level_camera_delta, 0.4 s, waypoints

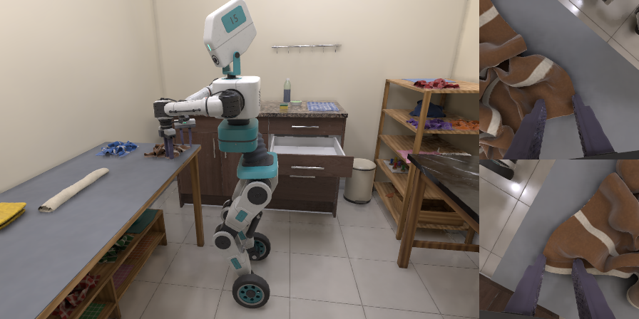R -354 553 1769, 0 100 0, -97 0 -23, 36. L -419 554 1570, 0 100 0, 61 0 -79, 36. Base. Camera 1351, -1 35 94, 100 2 0

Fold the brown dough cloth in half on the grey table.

R500505500500500500492 L501505500500500500492 B500500500
